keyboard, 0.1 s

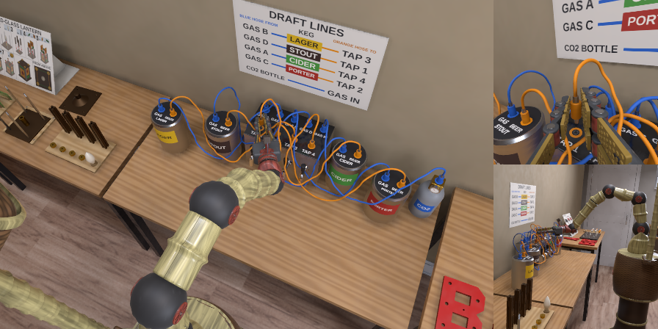R -11 1165 904, -9 14 99, 100 -2 10, 17. Base. Camera 2242, -5 85 53, 100 6 0

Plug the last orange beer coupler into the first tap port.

> f8 w6 x17
